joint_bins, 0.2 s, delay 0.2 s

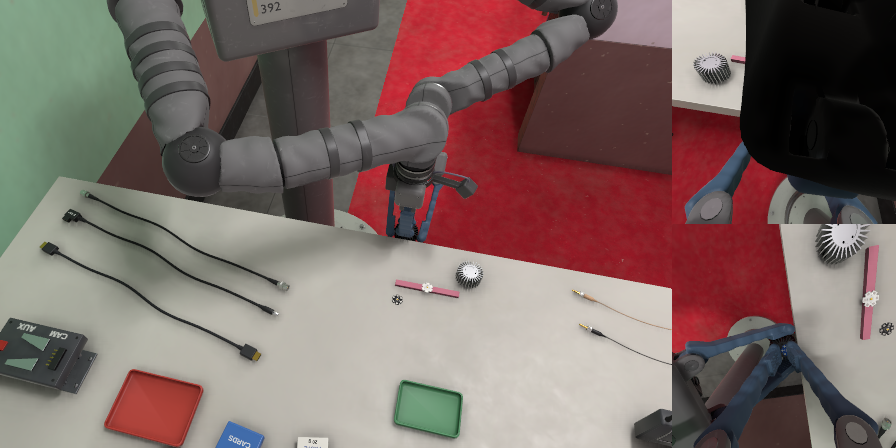R joints 70 3 -92 93 -144 106 -1, 413 103 15, 0 0 -100, 85 -53 0, 9. L joints 55 53 -105 133 14 -66 96, 416 104 -2, 62 -39 -68, -52 -85 1, 44. Camera 913 -186 820, -55 16 -82, 31 95 -2

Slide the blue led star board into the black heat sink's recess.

128 128 128 128 128 128 128 19 128 128 128 128 128 128 128 70
